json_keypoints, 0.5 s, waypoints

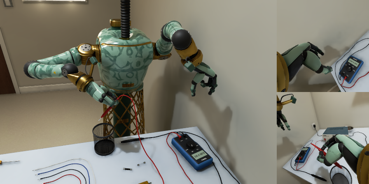R 393 -93 219, -1 83 -55, 100 1 -1, 0, tips 15 30 90, 16 46 92, 5 38 53. L 478 178 274, 0 0 -100, -4 -100 0, 31, tips 13 -9 104, 13 -69 105, 6 -37 62. Camera 968 -173 588, -84 22 -49, 24 97 3
{"right": {"points": [394.8, -192.6, 285.7, 383.3, -92.9, 219.2, 403.3, -92.6, 219.1], "thumb": [14.9, 29.7, 90.3], "index": [15.5, 46.3, 91.9], "middle": [5.5, 38.0, 52.8]}, "left": {"points": [477.8, 178.7, 394.3, 476.7, 152.8, 274.4, 478.7, 204.0, 274.3], "thumb": [12.6, -9.1, 104.4], "index": [12.7, -69.3, 105.1], "middle": [5.5, -36.6, 62.1]}}

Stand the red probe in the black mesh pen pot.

{"right": {"points": [391.9, -224.2, 266.8, 381.2, -115.6, 215.9, 401.7, -115.5, 215.8], "thumb": [15.4, 35.7, 87.8], "index": [17.1, 39.3, 87.4], "middle": [5.5, 37.5, 53.5]}, "left": {"points": [478.5, 180.1, 393.6, 477.5, 154.2, 273.7, 479.4, 205.0, 273.5], "thumb": [12.8, -9.6, 104.4], "index": [12.8, -69.0, 105.1], "middle": [5.5, -36.6, 62.2]}}
